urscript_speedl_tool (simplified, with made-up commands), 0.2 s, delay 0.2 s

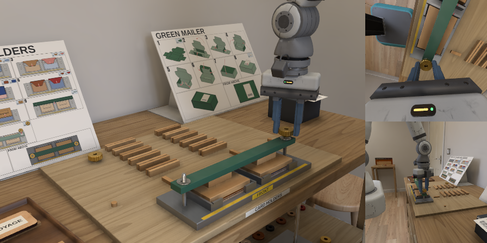R 217 276 733, 0 100 0, -90 0 43, 31. Base. Camera 1191, -1 33 94, 100 2 0

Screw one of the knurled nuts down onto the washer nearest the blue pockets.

speedl(in_tool([0.000, 0.005, 0.000, 0.00, 0.00, 2.26]), a=5)
rq_move(204)
set_base([0.000, 0.000, 0.00])
